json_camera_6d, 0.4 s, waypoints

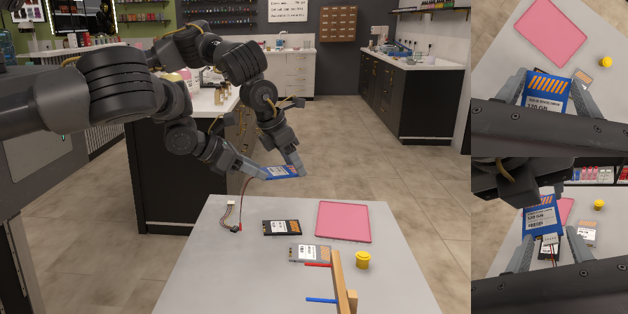R 55 33 884, 84 40 36, 24 32 -92, 51. L 149 22 918, 47 79 40, 23 33 -92, 69. Camera 524, -3 -94 -34
{"right": {"position": [0.055, 0.033, 0.884], "rotation": [0.488, -0.855, -0.177, 0.237, 0.324, -0.916], "gripper": 0.051}, "left": {"position": [0.149, 0.022, 0.918], "rotation": [0.853, -0.521, 0.028, 0.230, 0.328, -0.916], "gripper": 0.069}}

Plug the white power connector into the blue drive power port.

{"right": {"position": [0.052, 0.032, 0.882], "rotation": [0.488, -0.855, -0.177, 0.237, 0.325, -0.916], "gripper": 0.052}, "left": {"position": [0.149, 0.022, 0.918], "rotation": [0.854, -0.520, 0.028, 0.230, 0.329, -0.916], "gripper": 0.059}}
